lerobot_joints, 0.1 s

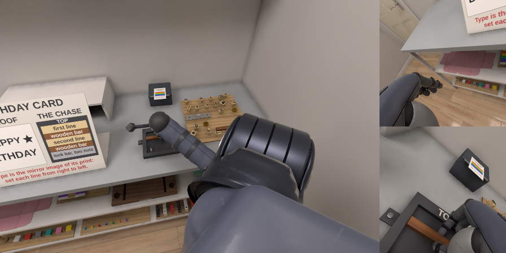R joints -2 20 12 109 -5 -82 43, 455 -442 26, 0 0 -100, 64 -77 0, 3, tips 15 35 124, 16 61 125, 7 45 62, -10 43 56, -22 42 50. L joints 57 46 -70 95 38 -62 54, 611 228 99, 0 0 -100, -100 0 0, 96, tips 15 12 123, 21 -106 124, 4 -106 125, -13 -107 122, -28 -104 102. Torso joints 794. Base. Head -60 48. Camera 89 -68 654, 33 -58 -75, -87 -50 0
{"right_j1.pos": -2.1, "right_j2.pos": 19.7, "right_j3.pos": 11.9, "right_j4.pos": 108.7, "right_j5.pos": -4.8, "right_j6.pos": -82.2, "right_j7.pos": 42.8, "right_grip.pos": 3, "right_thumb_x.pos": 15.2, "right_thumb_y.pos": 34.7, "right_thumb_z.pos": 123.9, "right_index_x.pos": 15.6, "right_index_y.pos": 60.8, "right_index_z.pos": 125.0, "right_middle_x.pos": 6.6, "right_middle_y.pos": 45.1, "right_middle_z.pos": 62.3, "right_ring_x.pos": -10.0, "right_ring_y.pos": 43.0, "right_ring_z.pos": 55.9, "right_little_x.pos": -22.0, "right_little_y.pos": 42.0, "right_little_z.pos": 50.5, "left_j1.pos": 57.1, "left_j2.pos": 46.2, "left_j3.pos": -70.4, "left_j4.pos": 95.1, "left_j5.pos": 38.5, "left_j6.pos": -62.4, "left_j7.pos": 53.6, "left_grip.pos": 100, "left_thumb_x.pos": 15.0, "left_thumb_y.pos": 12.0, "left_thumb_z.pos": 123.1, "left_index_x.pos": 21.1, "left_index_y.pos": -105.6, "left_index_z.pos": 124.2, "left_middle_x.pos": 4.0, "left_middle_y.pos": -106.2, "left_middle_z.pos": 125.3, "left_ring_x.pos": -12.6, "left_ring_y.pos": -106.9, "left_ring_z.pos": 121.5, "left_little_x.pos": -28.2, "left_little_y.pos": -104.4, "left_little_z.pos": 102.2, "t1.pos": 794.2, "forward.pos": 0.0, "left.pos": 0.0, "turn_left.pos": 0.0, "pan.pos": -60.3, "tilt.pos": 48.3}

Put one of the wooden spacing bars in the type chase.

{"right_j1.pos": -2.1, "right_j2.pos": 19.7, "right_j3.pos": 11.9, "right_j4.pos": 108.7, "right_j5.pos": -4.8, "right_j6.pos": -82.2, "right_j7.pos": 42.8, "right_grip.pos": 0, "right_thumb_x.pos": 15.2, "right_thumb_y.pos": 35.7, "right_thumb_z.pos": 123.9, "right_index_x.pos": 15.6, "right_index_y.pos": 59.8, "right_index_z.pos": 125.0, "right_middle_x.pos": 6.5, "right_middle_y.pos": 45.1, "right_middle_z.pos": 62.2, "right_ring_x.pos": -10.3, "right_ring_y.pos": 42.4, "right_ring_z.pos": 56.2, "right_little_x.pos": -21.6, "right_little_y.pos": 42.0, "right_little_z.pos": 50.4, "left_j1.pos": 57.1, "left_j2.pos": 46.2, "left_j3.pos": -70.4, "left_j4.pos": 95.1, "left_j5.pos": 38.5, "left_j6.pos": -62.4, "left_j7.pos": 53.6, "left_grip.pos": 100, "left_thumb_x.pos": 15.0, "left_thumb_y.pos": 12.0, "left_thumb_z.pos": 123.1, "left_index_x.pos": 21.1, "left_index_y.pos": -105.6, "left_index_z.pos": 124.2, "left_middle_x.pos": 4.0, "left_middle_y.pos": -106.2, "left_middle_z.pos": 125.3, "left_ring_x.pos": -12.6, "left_ring_y.pos": -106.9, "left_ring_z.pos": 121.5, "left_little_x.pos": -28.2, "left_little_y.pos": -104.3, "left_little_z.pos": 102.2, "t1.pos": 794.1, "forward.pos": 0.0, "left.pos": 0.0, "turn_left.pos": 0.0, "pan.pos": -60.2, "tilt.pos": 48.3}
